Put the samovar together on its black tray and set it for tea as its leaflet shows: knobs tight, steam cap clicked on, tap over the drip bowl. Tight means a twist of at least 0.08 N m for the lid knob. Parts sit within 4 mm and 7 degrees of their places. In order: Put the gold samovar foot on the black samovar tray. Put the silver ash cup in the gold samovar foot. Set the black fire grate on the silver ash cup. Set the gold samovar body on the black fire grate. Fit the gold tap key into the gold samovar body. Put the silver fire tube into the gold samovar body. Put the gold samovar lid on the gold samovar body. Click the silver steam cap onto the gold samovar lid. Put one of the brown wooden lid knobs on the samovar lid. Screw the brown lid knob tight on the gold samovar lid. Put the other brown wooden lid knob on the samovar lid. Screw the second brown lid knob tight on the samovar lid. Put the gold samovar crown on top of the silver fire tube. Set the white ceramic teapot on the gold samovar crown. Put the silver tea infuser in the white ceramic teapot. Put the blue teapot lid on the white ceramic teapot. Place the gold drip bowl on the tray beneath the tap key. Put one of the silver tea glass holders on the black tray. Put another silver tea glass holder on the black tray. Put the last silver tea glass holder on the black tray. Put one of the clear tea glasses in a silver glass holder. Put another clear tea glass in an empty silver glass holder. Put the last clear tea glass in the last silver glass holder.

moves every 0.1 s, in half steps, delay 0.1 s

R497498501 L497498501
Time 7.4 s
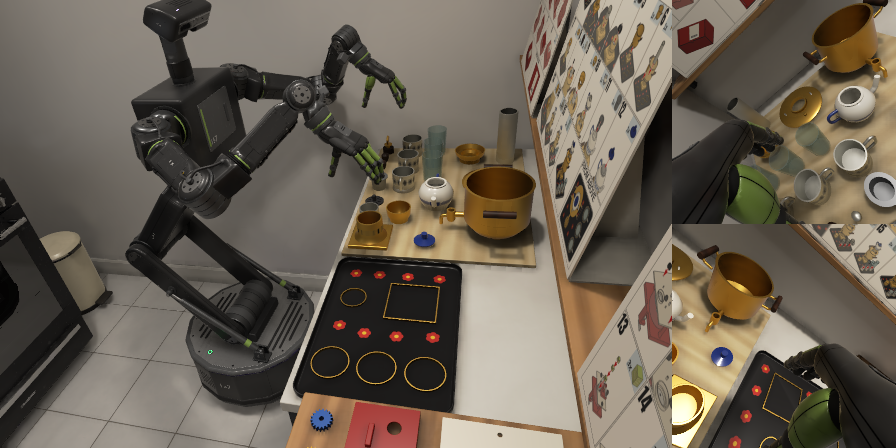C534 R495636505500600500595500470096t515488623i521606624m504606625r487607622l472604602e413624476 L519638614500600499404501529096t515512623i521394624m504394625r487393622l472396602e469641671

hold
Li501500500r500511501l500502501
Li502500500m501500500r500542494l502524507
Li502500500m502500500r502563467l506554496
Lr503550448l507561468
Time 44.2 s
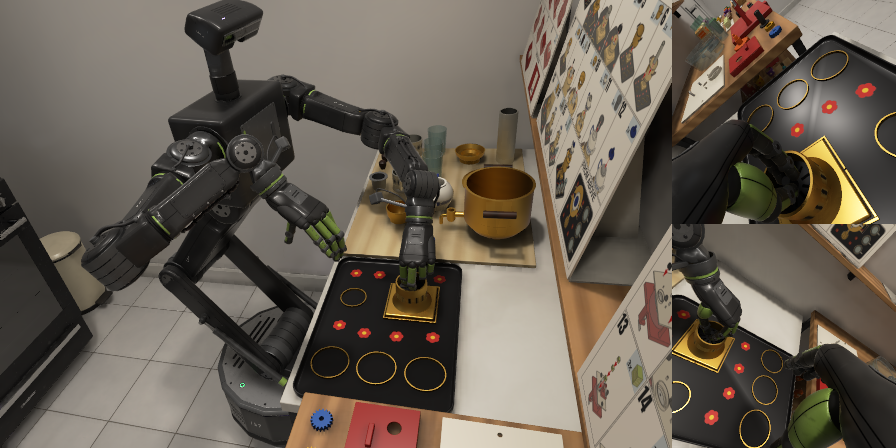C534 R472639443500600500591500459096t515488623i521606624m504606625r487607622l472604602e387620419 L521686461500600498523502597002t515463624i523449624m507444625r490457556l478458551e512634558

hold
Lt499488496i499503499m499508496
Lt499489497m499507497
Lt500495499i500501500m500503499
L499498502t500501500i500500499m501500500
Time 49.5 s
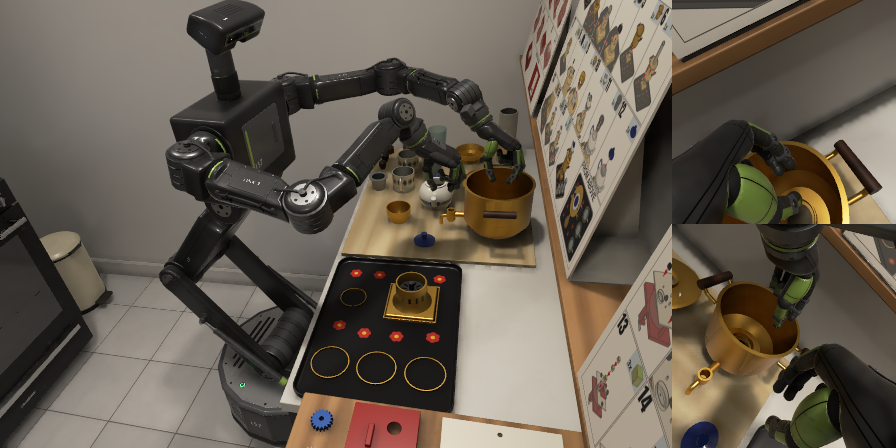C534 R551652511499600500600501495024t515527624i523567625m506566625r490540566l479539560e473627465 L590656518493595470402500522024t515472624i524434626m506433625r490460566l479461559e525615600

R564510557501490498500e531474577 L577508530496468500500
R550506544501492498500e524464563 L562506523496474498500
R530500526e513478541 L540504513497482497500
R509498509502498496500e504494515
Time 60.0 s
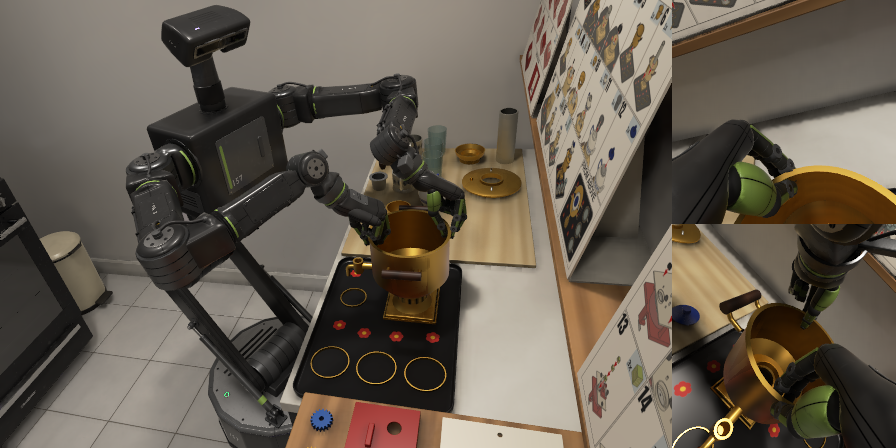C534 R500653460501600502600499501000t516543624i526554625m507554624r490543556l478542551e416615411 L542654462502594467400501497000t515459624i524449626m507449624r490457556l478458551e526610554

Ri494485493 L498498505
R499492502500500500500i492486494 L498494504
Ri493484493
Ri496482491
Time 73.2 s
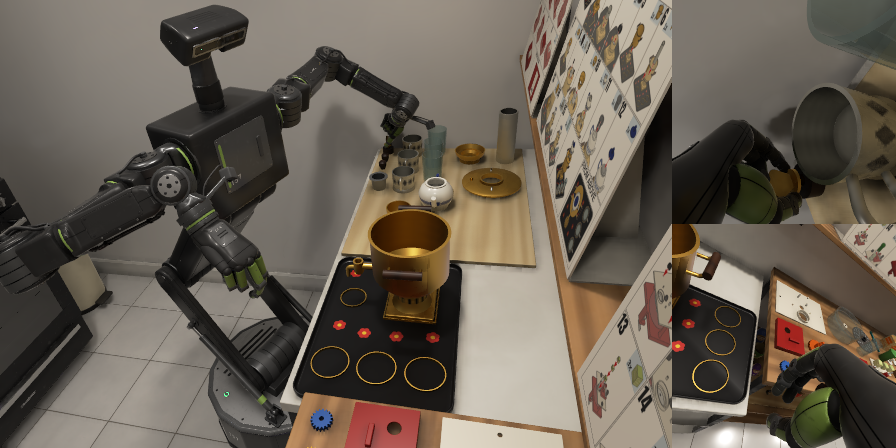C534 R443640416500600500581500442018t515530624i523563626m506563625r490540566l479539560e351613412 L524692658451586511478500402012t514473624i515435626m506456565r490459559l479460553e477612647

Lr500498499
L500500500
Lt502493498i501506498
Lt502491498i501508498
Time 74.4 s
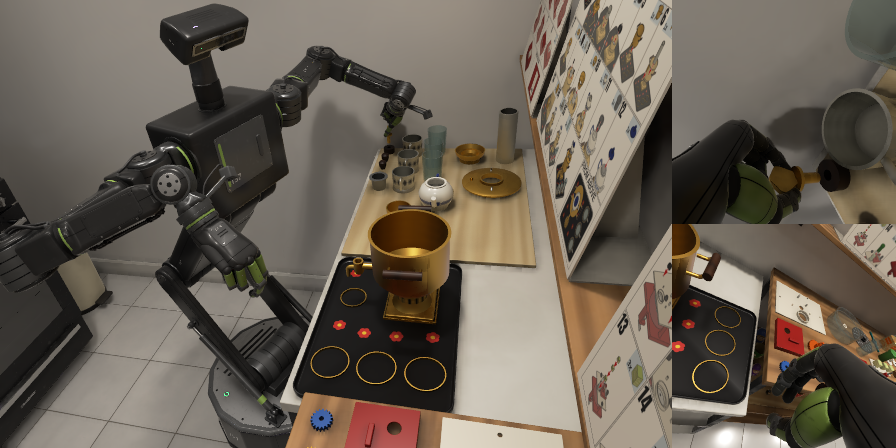C534 R443640416500600500581500442018t515530624i523563626m506563625r490540566l479539560e351612412 L524680658453587517467500406008t516469623i516438625m507455563r490457556l478458551e471610649

L507466466500538500500
L506472461500538500500
L507476459500536500500
L509480456499536502500
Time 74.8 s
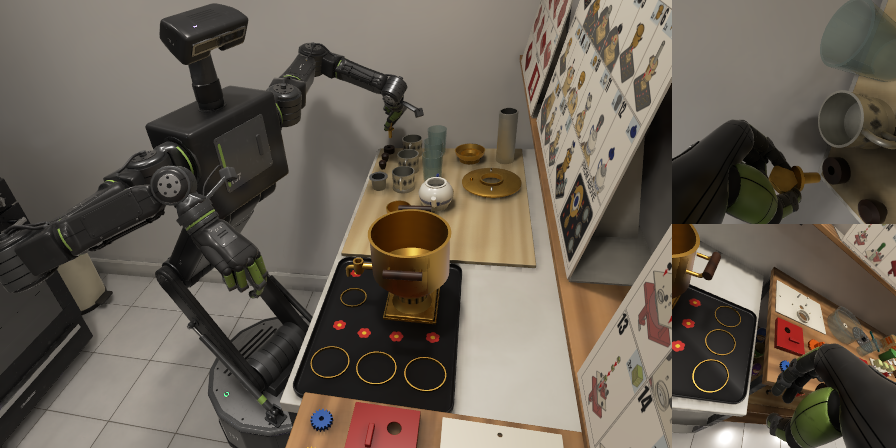C534 R443640416500600500581500442018t515530624i523563626m506563625r490540566l479539560e351612412 L526672650460586531439500420008t516469623i516437625m507455563r490457556l478458551e465607650

L509482456499536502500
L507484455500536500500
L508484453500538500500e486500502
L507486455498538499500
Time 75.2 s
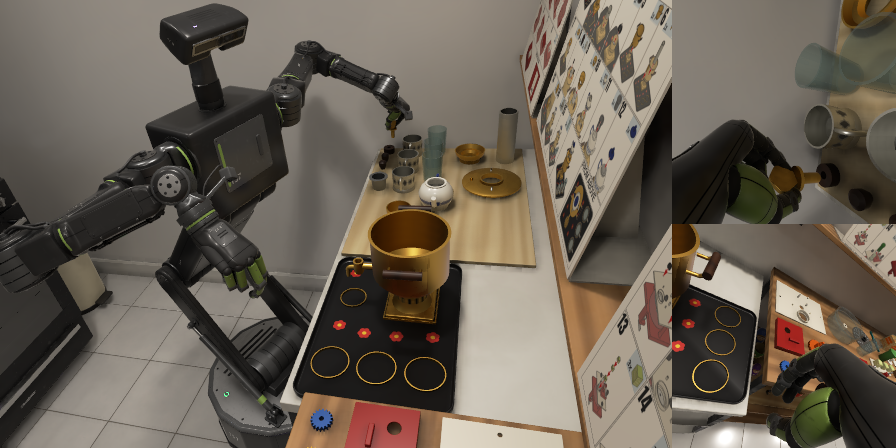C534 R443640416500600500581500442018t515530624i523563626m506563625r490540566l479539560e351612412 L528668641470586541420500440008t516469623i516437625m507455563r490457556l478458551e462606651

L509486456498536499500
L509486456500536500500
L510488454500538500500
L509488456500538500500
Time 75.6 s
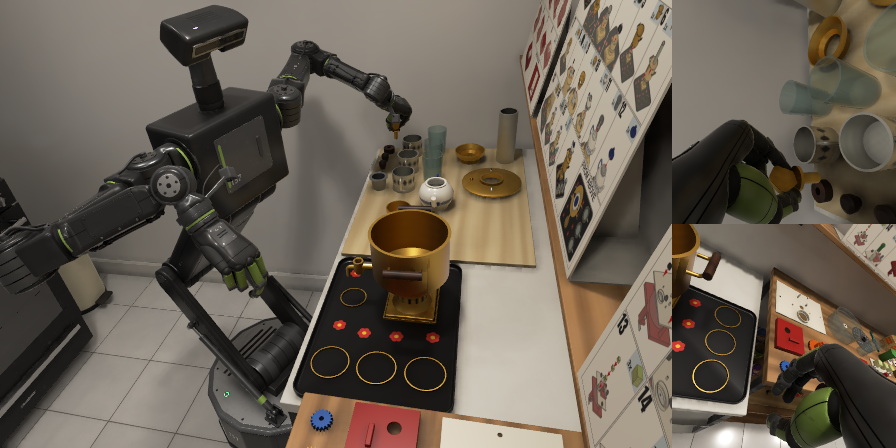C534 R443640416500600500581500442018t515530624i523563626m506563625r490540566l479539560e351613412 L530666632482586547406500465008t516469623i516437625m507455563r490457556l478458551e460605651

L508488458499536502500
L509488456497536501500
L509490456498536499500e491504500
L509490456500538500500e488504503
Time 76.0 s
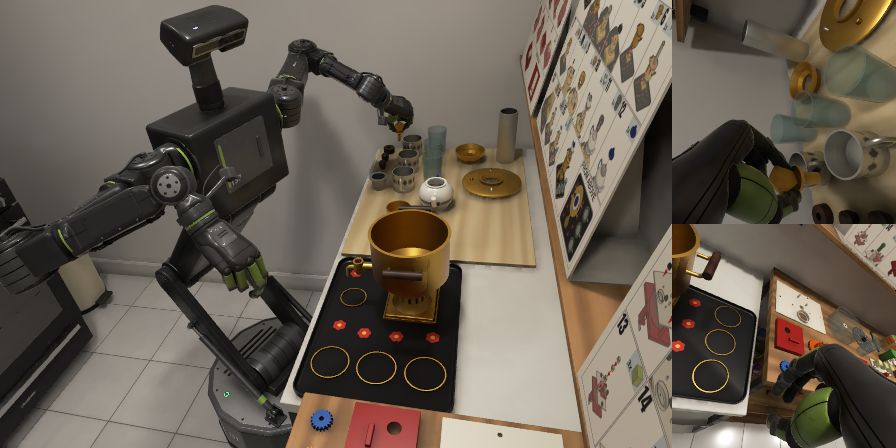C534 R443640416500600500581500442018t515530624i523563626m506563625r490540566l479539560e351613412 L533663623495586550400500491008t516469623i516437625m507455563r490457556l478458551e458605651

R501500498 L509490456500538500500
L509490456498538499500
R501498498 L509490456498536499500
L506490457500536500500
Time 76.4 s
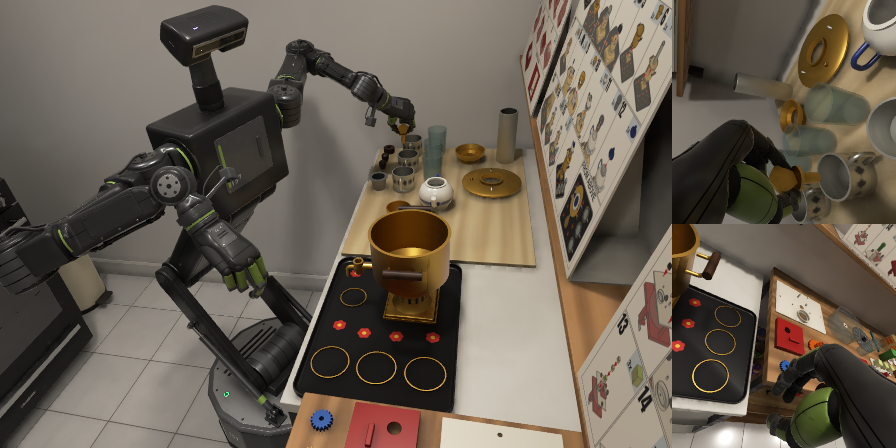C534 R443640416500600500581500442018t515530624i523563626m506563625r490540566l479539560e351613412 L535662614510586549402500520008t516469623i516437625m507455563r490457556l478458551e457604651

L503490458500538500500
L502488457497538501500
L500486456497536501500e491502500
L497486457500536500500
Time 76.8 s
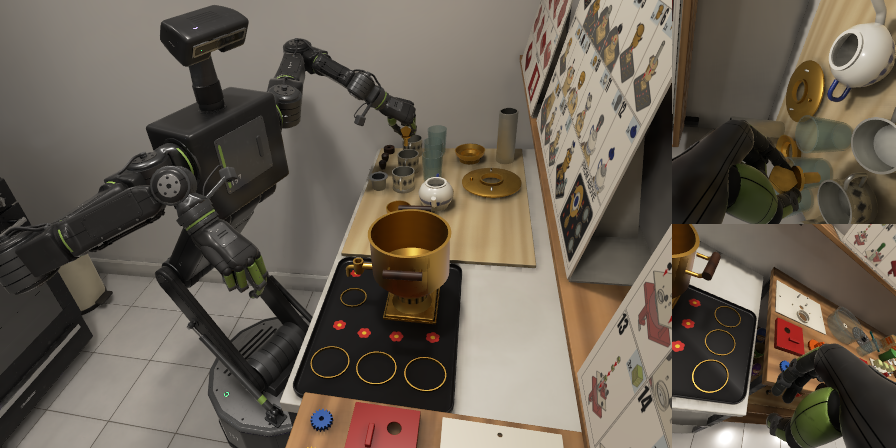C534 R443640416500600500581500442018t515530624i523563626m506563625r490540566l479539560e351613412 L536659604523587545411500546008t516469623i516437625m507455563r490457556l478458551e455604651

L497488457500538500500
L497488457500538500500
L497486457498536499500
L498488466498528499500
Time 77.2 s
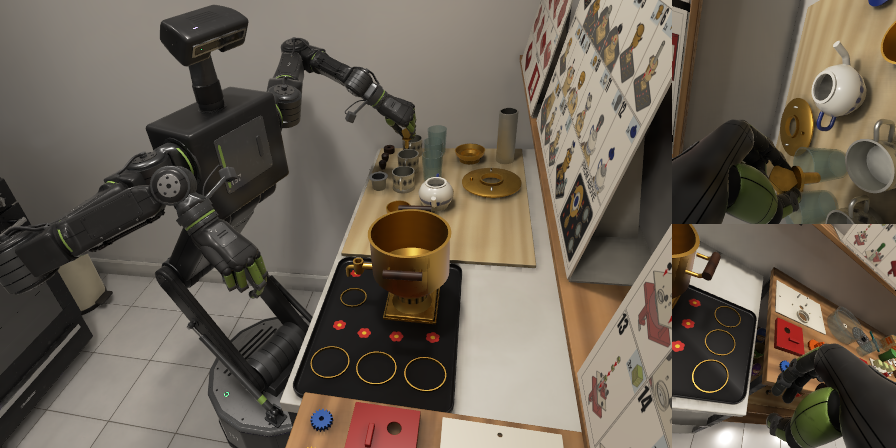C534 R443640416500600500581500442018t515530624i523563626m506563625r490540566l479539560e351613412 L536657595535586537427500568008t516469623i516437625m507455563r490457556l478458551e454602651

L498494484499514502500
hold
hold
hold
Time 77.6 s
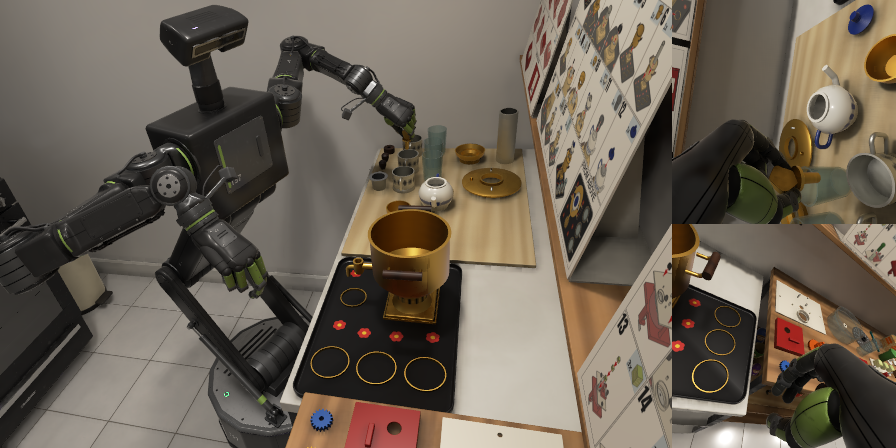C534 R443640416500600500581500442018t515530624i523563626m506563625r490540566l479539560e351613412 L535656591538587533434500575008t516469623i516437625m507455563r490457556l478458551e454601651

hold
L499494482500516500500
L496488465500532500500
L495484458500538500500e505496498
L496484459498538499500
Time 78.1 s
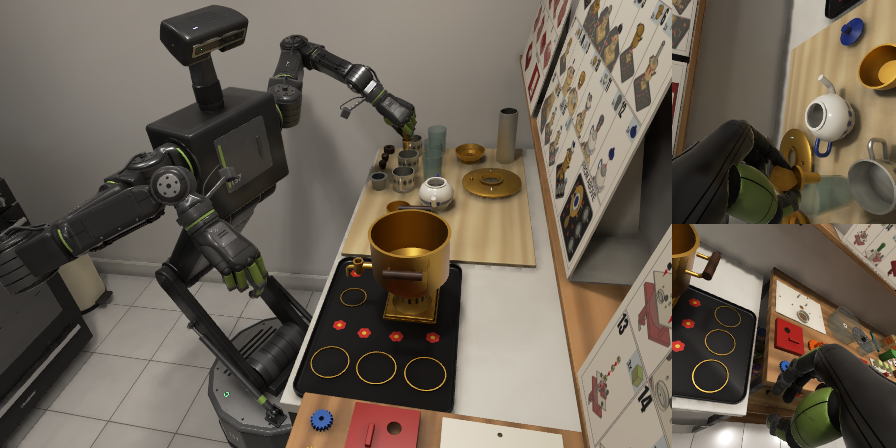C534 R443640416500600500581500442018t515530624i523563626m506563625r490540566l479539560e351613412 L535654587542586528446500584008t516469623i516437625m507455563r490457556l478458551e454600651

L496484459498538499500
L495484458500536500500
L495484458500538500500
L496486461499538502500
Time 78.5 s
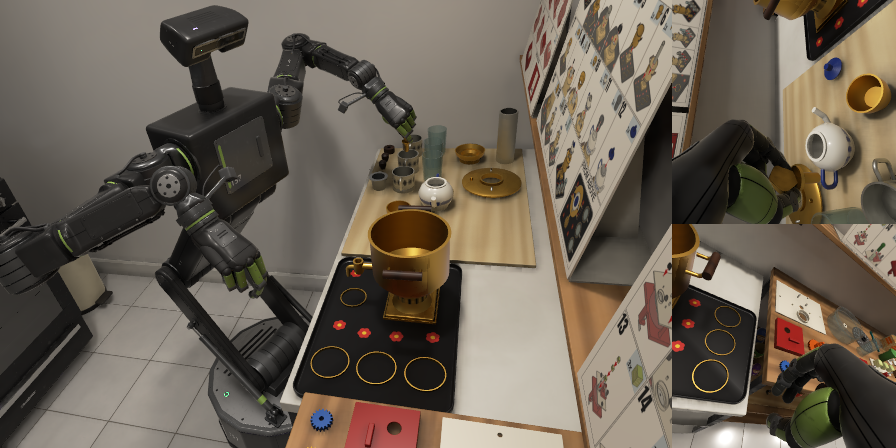C534 R443640416500600500581500442018t515530624i523563626m506563625r490540566l479539560e351613412 L534651577548586515471500596008t516469623i516437625m507455563r490457556l478458551e458600650

L496484461499538502500
L496484459500538500500
L496484459500538500500
L496484461500536500500
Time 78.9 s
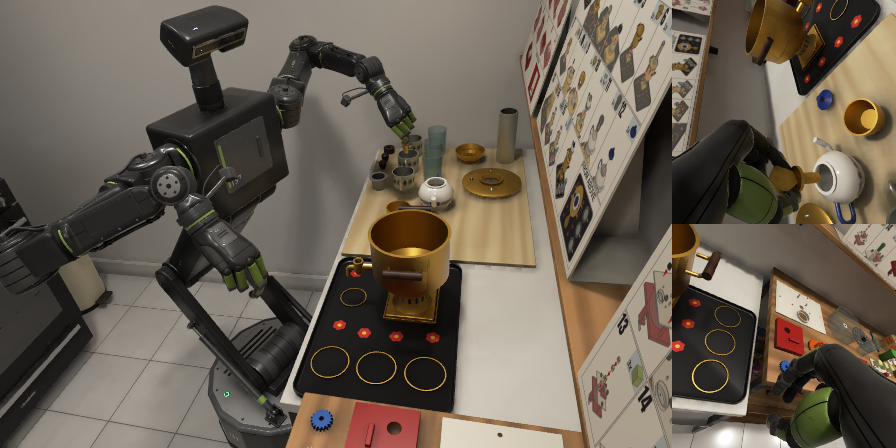C534 R443640416500600500581500442018t515530624i523563626m506563625r490540566l479539560e351613412 L533648568550586501499500600008t516469623i516437625m507455563r490457556l478458551e465604650

L495480458500536500500
L492478453500534500500
L491472432500522500500
L487466411t502489497
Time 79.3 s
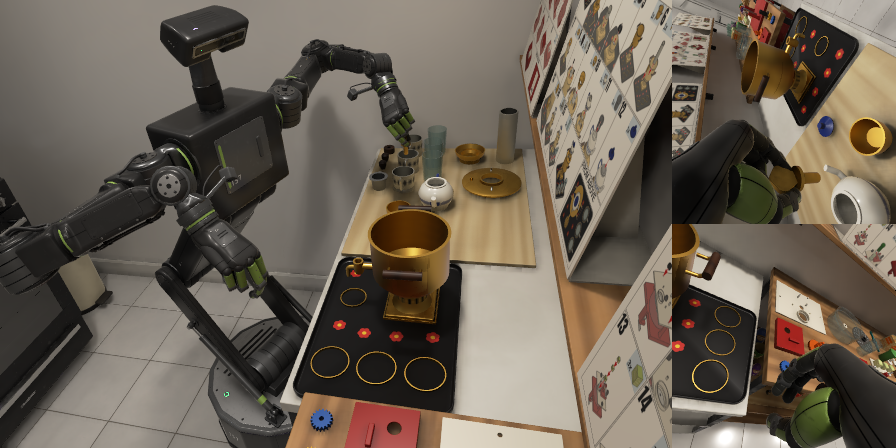C534 R443640416500600500581500442018t515530624i523563626m506563625r490540566l479539560e351613412 L531644558549586488524500597008t516469623i516437625m507455563r490457556l478458551e477608647

L483464400
L481464400
L474472401
L463484400e606536409
